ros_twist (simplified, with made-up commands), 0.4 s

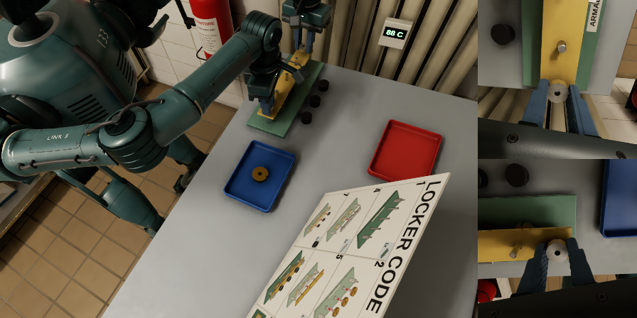R 426 172 81, 0 0 -100, 14 -99 0, 24. L 434 392 82, -1 -1 -100, -98 17 1, 23. Base. Camera 650 -254 655, -33 39 -86, 89 44 -14

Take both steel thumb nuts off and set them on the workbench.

right_twist: {linear: {x: 0.000, y: 0.001, z: 0.002}, angular: {x: 0.00, y: 0.00, z: 2.00}}
right_gripper: {position: 0.000}
left_twist: {linear: {x: -0.001, y: 0.000, z: 0.002}, angular: {x: 0.02, y: 0.01, z: 1.95}}
left_gripper: {position: 0.000}
cmd_vel: {linear: {x: 0.000, y: 0.000}, angular: {z: 0.000}}
